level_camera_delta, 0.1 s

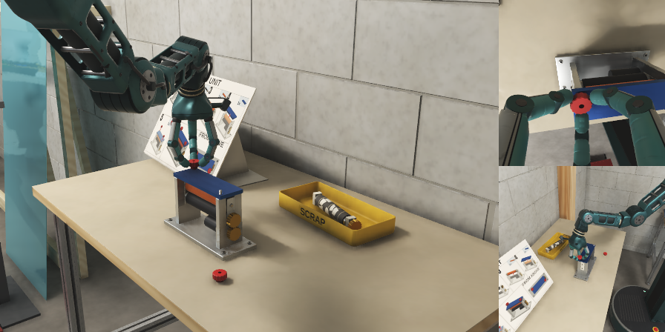R -125 401 1178, 2 98 -18, 12 -18 -98, 25, tips 0 -21 151, 18 10 152, -18 10 152. Base. Camera 552, 0 33 94, 100 0 0

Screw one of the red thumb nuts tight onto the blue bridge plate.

R500499499500442500503t500499500i501501500m499501500 B500500500
